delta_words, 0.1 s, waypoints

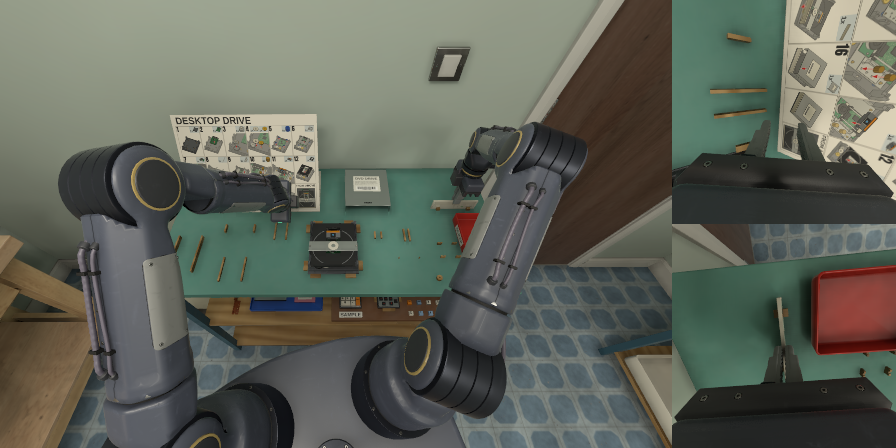R 390 675 578, 0 100 0, 0 0 -100, 4. L -148 651 529, 0 85 53, 1 -53 85, 38. Base. Head -15 54. Camera 722, 0 82 58, 100 0 0

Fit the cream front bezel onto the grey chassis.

R up 4 tipaway 0 close 3 L up 1 B500500500 E504500
